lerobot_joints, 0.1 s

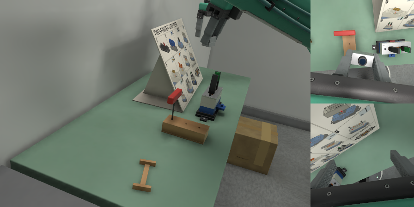R joints 95 27 -83 82 -86 100 -124, 658 -125 1030, 0 0 -100, 0 -100 0, 110. L joints 126 60 -101 136 101 -89 81, 423 243 1083, 28 4 -96, 11 -99 -1, 39. Torso joints 581. Camera 27 927 1217, 58 -71 -41, -74 -67 12
{"right_j1.pos": 95.3, "right_j2.pos": 27.3, "right_j3.pos": -83.3, "right_j4.pos": 82.3, "right_j5.pos": -86.4, "right_j6.pos": 99.7, "right_j7.pos": -124.4, "right_grip.pos": 100, "left_j1.pos": 126.0, "left_j2.pos": 60.0, "left_j3.pos": -100.9, "left_j4.pos": 136.3, "left_j5.pos": 100.7, "left_j6.pos": -89.4, "left_j7.pos": 81.3, "left_grip.pos": 35, "t1.pos": 580.6}

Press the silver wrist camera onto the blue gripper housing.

{"right_j1.pos": 95.3, "right_j2.pos": 27.3, "right_j3.pos": -83.3, "right_j4.pos": 82.4, "right_j5.pos": -86.4, "right_j6.pos": 99.7, "right_j7.pos": -124.4, "right_grip.pos": 100, "left_j1.pos": 125.6, "left_j2.pos": 47.8, "left_j3.pos": -99.6, "left_j4.pos": 135.5, "left_j5.pos": 102.6, "left_j6.pos": -86.6, "left_j7.pos": 94.6, "left_grip.pos": 0, "t1.pos": 579.9}
